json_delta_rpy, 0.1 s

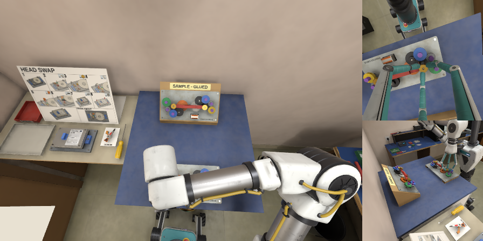R 378 66 69, 0 0 -100, 68 73 0, 18, tips 0 -14 197, 16 8 199, -13 8 199. Base. Camera 299 3 740, 47 7 -88, 13 -99 0

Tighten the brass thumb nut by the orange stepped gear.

{"arm": {"rotation": {"roll": 0.1, "pitch": 0.0, "yaw": -3.6}, "grip": 0.16, "middle": {"middle_x": 0.4, "middle_y": 0.7, "middle_z": -0.9}}}
